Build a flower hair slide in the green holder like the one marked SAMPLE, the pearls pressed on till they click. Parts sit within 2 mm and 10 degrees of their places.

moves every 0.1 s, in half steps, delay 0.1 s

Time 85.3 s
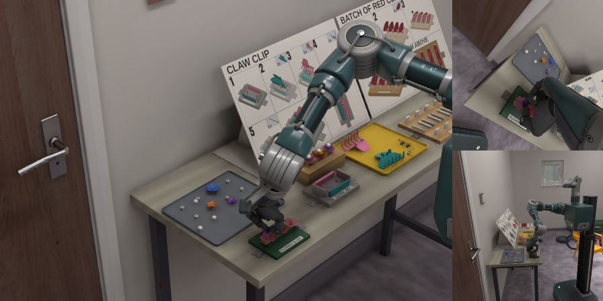C533 R518758570535594506435520574004t518532607i518560608m507543569r490541561l478540555e565671606

R501498494521504492500e478520471
R500498497515502494500
hold
R502500499
hold
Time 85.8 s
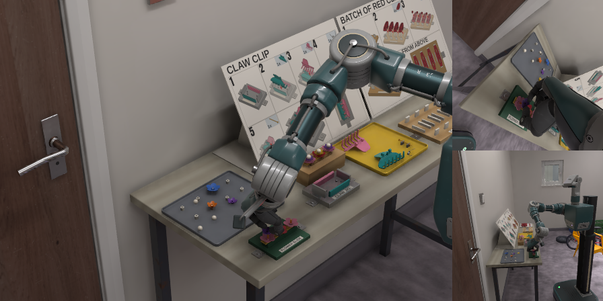C533 R518758570539591515437515577004t518532607i518560608m507543569r490541561l478540555e561674602

hold
hold
R502500499490502510500
R503498500482502519500
R504498502485502516500
hold
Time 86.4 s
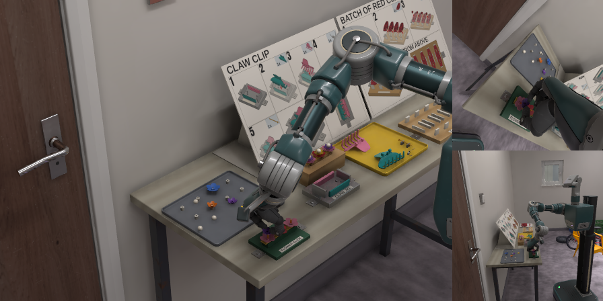C533 R518758570531595506437516576004t518532607i518560608m507543569r490541561l478540555e565674607

hold
hold
hold
hold
R502500496
R502502496
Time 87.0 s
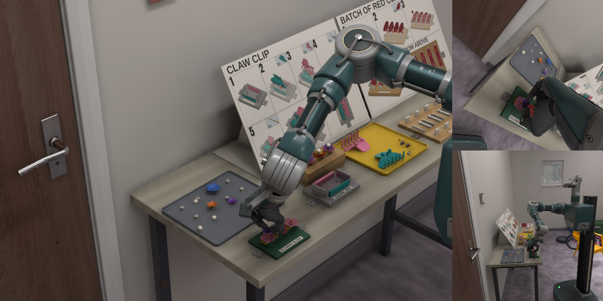C533 R518758570531595506437516576004t518532607i518560608m507543569r490541561l478540555e565674607

R500506497
R502506499
R502506499
R500504497
R500504497
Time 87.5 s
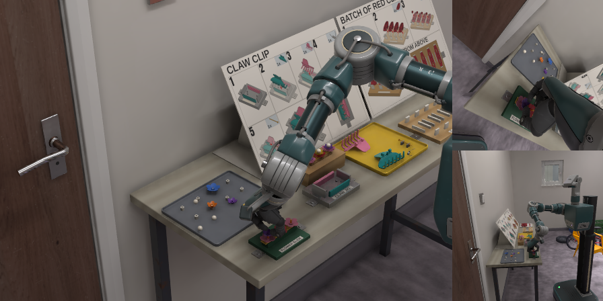C533 R518759570531595506437516576004t518532607i518560608m507543569r490541561l478540555e565675607

hold
hold
hold
hold
R502498499
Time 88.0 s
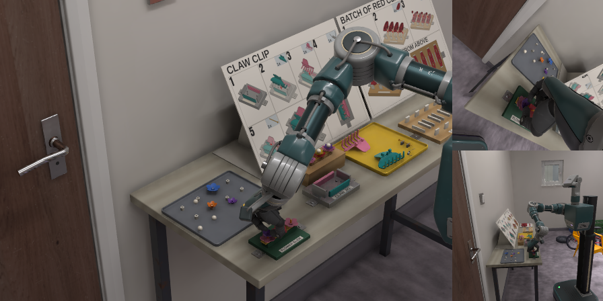C533 R518759569531595506437516576004t518532606i518559608m507543569r490541561l478540555e565675607

R502494499
R502492499
R500492497
R500494497
hold
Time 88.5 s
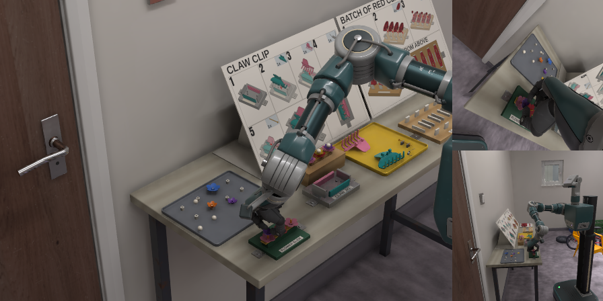C533 R518758569531595506437516576004t518532607i518560608m507543569r490541561l478540555e565674607

hold
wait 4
R499496498510508497500
R499496498518514497500e480508470
R499496496516510498500
hold
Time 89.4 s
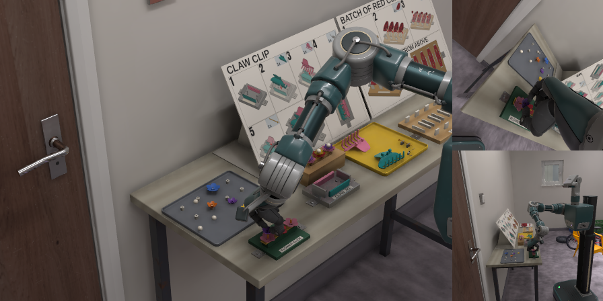C533 R518757570532594510441512580004t518532607i518560608m507543569r490541561l478540555e563675604

hold
hold
R502500499
hold
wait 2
R502502499500488500500
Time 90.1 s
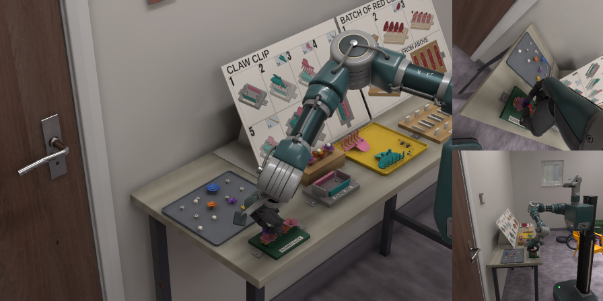C533 R518757570533594513442509581004t518532607i518560608m507543569r490541561l478540555e562675603

R500502500500478500500
R500500500500482500500
R502500499
hold
hold
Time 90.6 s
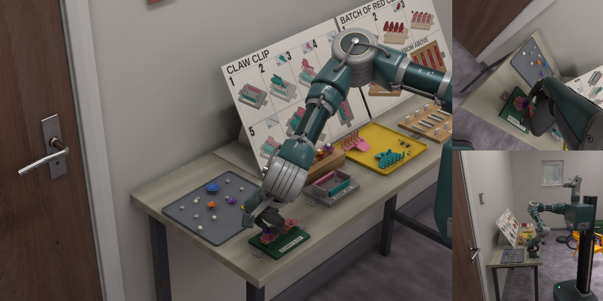C533 R518758570532594516433510574004t518532607i518560608m507543569r490541561l478540555e563674604

hold
R500500500492508506500
R501500502486512511500
R501504502487510510500
R502506499
R502506496
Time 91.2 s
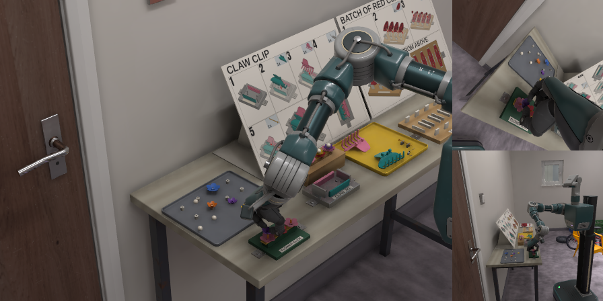C533 R518759570527596507438512577004t518532607i518560608m507543569r490541561l478540555e565676608

R502506496
hold
hold
hold
hold
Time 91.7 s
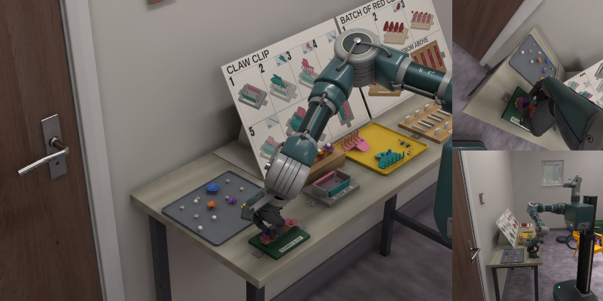C533 R518759570527596507438512577004t518532606i518560608m507543569r490541561l478540555e565676608

hold
R500498497
R500496497
R499494498
R502492499
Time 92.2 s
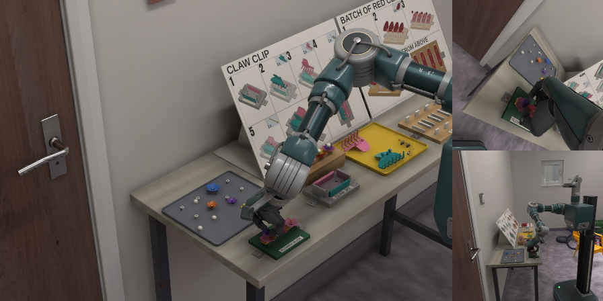C533 R518759570527596507438512577004t518532607i518560608m507543569r490541561l478540555e565676608

R502494499
R502496499
hold
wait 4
R502502496504500502500
R502502496507500502500
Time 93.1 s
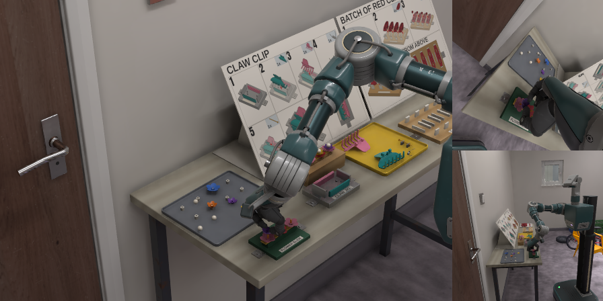C533 R518758570527596507438512577004t518532607i518560608m507543569r490541561l478540555e565676608

R502502496506498501500
R500502497
hold
hold
hold
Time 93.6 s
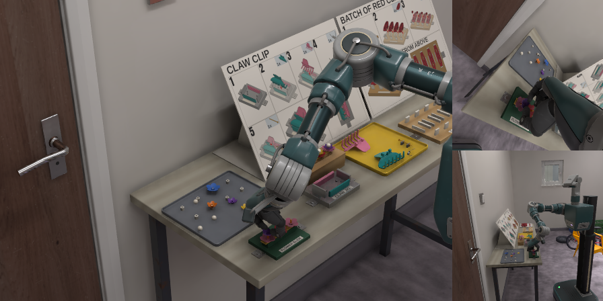C533 R518759570526596510437509577004t518532607i518560608m507543569r490541561l478540555e564676607

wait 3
R500502497
R500504497
hold
R502502499
hold
hold
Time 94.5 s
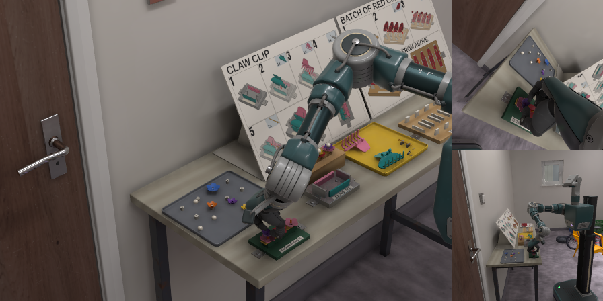C533 R518759570526596510437509577004t518532606i518560608m507543569r490541561l478540555e564676607

hold
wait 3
R503500500
Rt498501499i500497498
hold
hold
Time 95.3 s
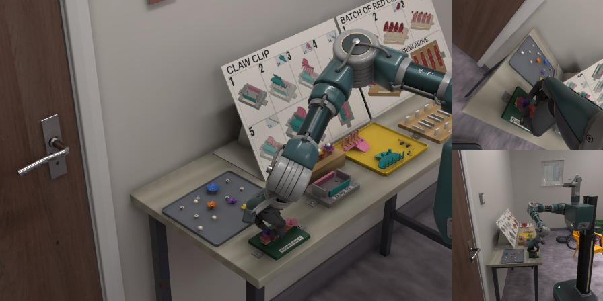C533 R518759570526596510437509577004t517532607i518559608m507543569r490541561l478540555e564676607

R500500497
hold
hold
R500500500
hold
hold
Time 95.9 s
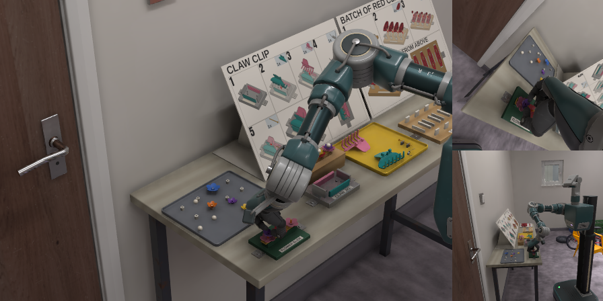C533 R518760570526596510437509577004t516532607i518559607m507543569r490541561l478540555e564676607

R500502497t501502499
hold
hold
hold
hold
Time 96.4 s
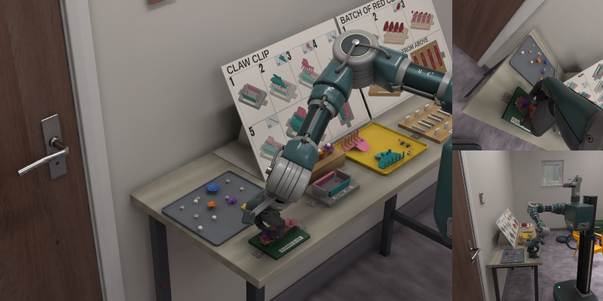C533 R518760570526596510437509577004t517532607i518559607m507543569r490541561l478540555e564677607

hold
R502500499500496500500
R500500497500490500500
R499500498500490500500
R499500498500490500500i500499500
Rt500501499
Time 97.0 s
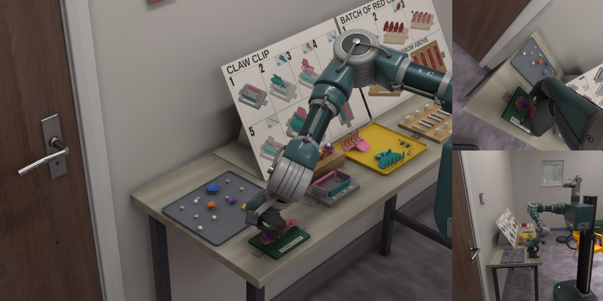C533 R517760570526596512433509573004t517532607i518559607m507543568r490541561l478540555e565676608

Rt500499500i500501500
Rt500498500i500501500
Rt500497500i500502500
Rt500497500i500503500
Ri499504500m500500502r500500501l500500501
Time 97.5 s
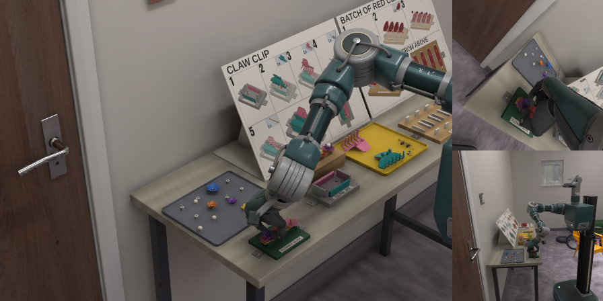C533 R517760570525596512431509572007t517530607i518560607m507543568r490541561l478540555e565676608

Ri499504500m500500503r500500502l500500502
Rm500500504l501499503
Rt500500499m499500503r500500502
R502500499m499500502r500500502l500500502
Rm500500502r500500502
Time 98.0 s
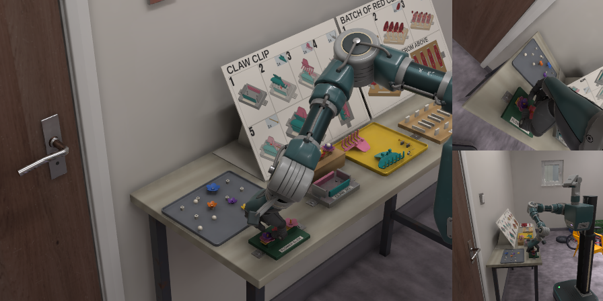C533 R517760570525596512431509572011t517528606i517565608m506543573r490541564l479539558e565676608

Rl500500501
Rr500499501
hold
Ri500501500
R500494497
R500490497
R502484499
R500482500
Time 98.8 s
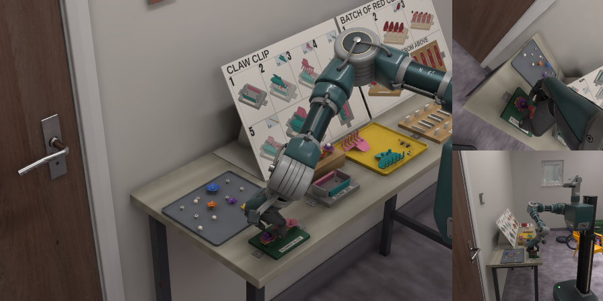C533 R517759570525596512431509572012t517528606i517566608m506543574r490540566l478539559e565676608

R496480508501506502500
R493482520502516506500
R488488541501528512500e512494516
R485494556499538516500e514498519
R481498569500546517500
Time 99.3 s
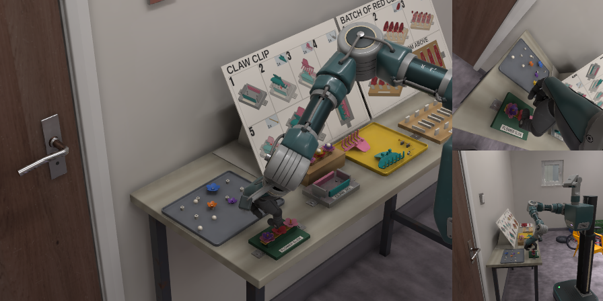C533 R515755578520598508445504583012t517528606i517566608m506543574r490540566l478539559e568673611

R479500573500550520500
R478502574500552520500
R478506574500552520500
R479516568500550517500e506522511
R481528562502544516500e502526506
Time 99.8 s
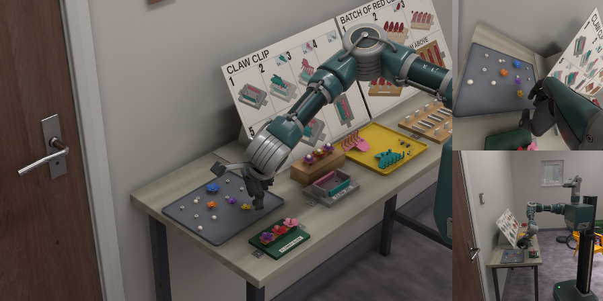C533 R509756596506600502483499599012t517528606i517566608m506543574r490540566l478539559e571677616

R487534540501530512500e498526501
R494534519500514507500
R498524504
R502516499
R500508497
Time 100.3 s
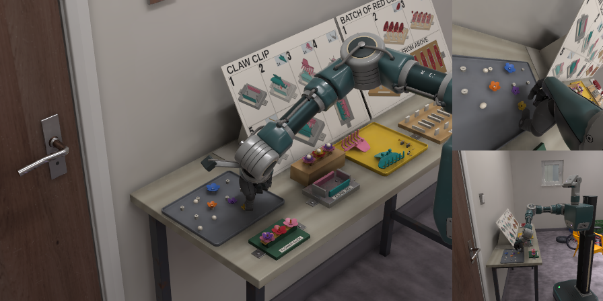C533 R507764603500600502501498600012t517528606i517566608m506543574r490540566l478539559e571683616

R500504497
R500502497
R502500496500502500500
hold
hold
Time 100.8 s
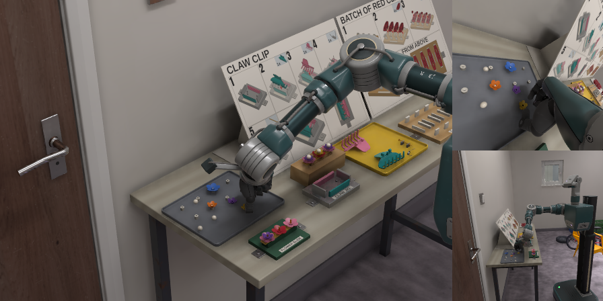C533 R507765603499600502502498600012t517528606i517566608m506543574r490540566l478539559e571684616

R500500497
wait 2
R499504498502500499500
R499510498
R499512498
R500512497
R500508497
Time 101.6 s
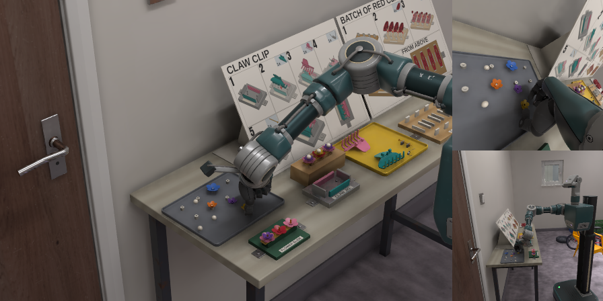C533 R507767603500600502502498600012t517528606i517566608m506543574r490540566l478539559e570685616

R500506497
hold
hold
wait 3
R502500499
R502502499
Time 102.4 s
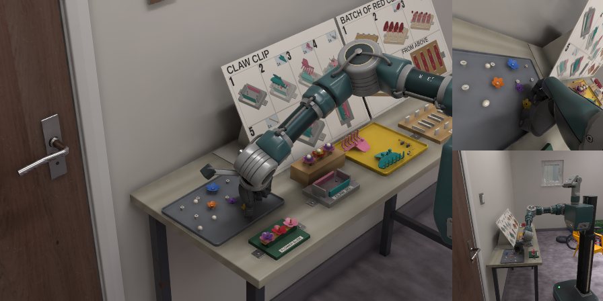C533 R507768603500600502502498600012t517528606i517566608m506543574r490540566l478539559e570686615

hold
R500500497
hold
hold
hold
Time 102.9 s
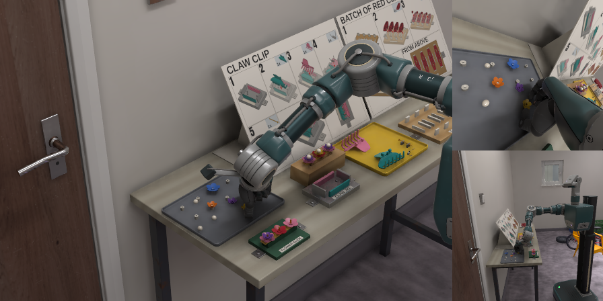C533 R507768603500600502502498600012t517528606i517566607m506543574r490540566l478539559e570686615

R502498499501498502500
R502498499501496502500t500503500i500497500
Rt500505500i500495500
R502498499
R502498499i500495500
Rt500497500i500499500
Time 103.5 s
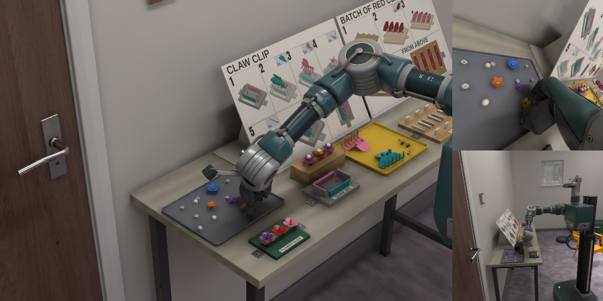C533 R507768604499600503500497600006t517532606i518563608m507543574r490540566l478539559e570686616

Rt500499499i500499499m500500498r500500499l501500499
Rm500500497r500500497l501500498
Rt500502499i500498499m500500497l501500497
Rm500500497r500500497
R500498497m500500497r500501498l500501498
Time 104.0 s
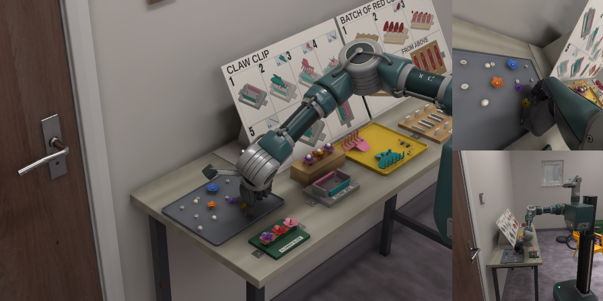C533 R507768604499600503500497600006t517531606i518561607m507543572r490540563l479539557e570686616

R500496497i500498500
R500494497r500501499
R502490499t500501500m500501499
R502484499i500498499
R499478498t500502500
